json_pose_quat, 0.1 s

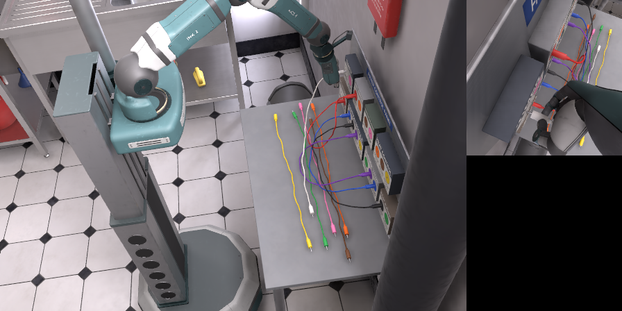R 659 260 247, 36 64 -67, -9 -70 -71, 2, tips 17 34 106, 18 57 108, 6 45 64. Camera 326 -975 1359, -4 64 -76, 99 -9 -13
{"arm": {"position": [0.659, 0.260, 0.247], "rotation": [0.374, -0.908, 0.112, -0.154], "gripper": 0.002, "thumb": [0.017, 0.034, 0.106], "index": [0.018, 0.057, 0.108], "middle": [0.006, 0.045, 0.064]}}

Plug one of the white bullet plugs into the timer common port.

{"arm": {"position": [0.663, 0.261, 0.247], "gripper": 0.000, "thumb": [0.020, 0.052, 0.095], "index": [0.023, 0.039, 0.096], "middle": [0.006, 0.045, 0.065]}}
